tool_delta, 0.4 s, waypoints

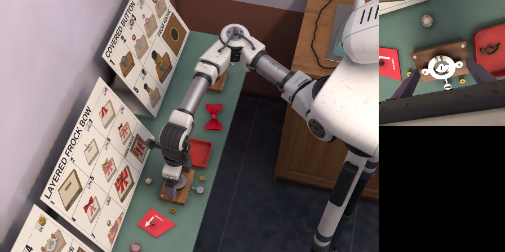R -67 1504 889, 1 100 1, 28 -1 96, 99. Base. Camera 1550, -2 81 59, 100 2 0

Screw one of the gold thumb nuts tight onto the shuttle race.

R499501489500500498496 B500500500
